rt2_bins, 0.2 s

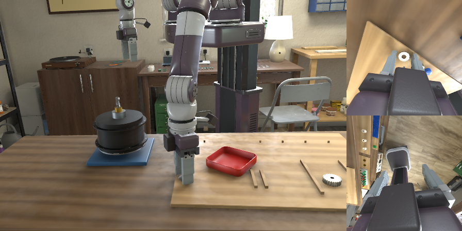R 317 -148 247, 0 0 -100, 0 -100 0, 94. L 413 499 23, 0 0 -100, -14 -99 0, 43. Base. Camera 726 1093 412, -41 -85 -32, -89 45 -4

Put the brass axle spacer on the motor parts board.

0 128 128 128 128 128 128 0 129 126 144 128 128 128 139 128 128 128
